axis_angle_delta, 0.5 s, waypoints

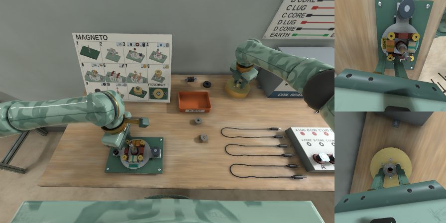R 655 -372 55, 16 -30 -94, -88 -48 0, 33. L 334 150 70, 0 -1 -100, -98 20 -1, 23. Base. Head 0 55. Camera 140 0 539, 57 0 -82, 0 -100 0

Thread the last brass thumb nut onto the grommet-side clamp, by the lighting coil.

right position: 0.0 0.0 -0.1; rotation: 0.30 -0.68 -0.67 0.3; gripper: 0.0
left position: 0.0 0.0 0.1; rotation: -0.01 0.00 1.00 58.7
base: 0.0 0.0 0.0
head: 0.6 -0.6
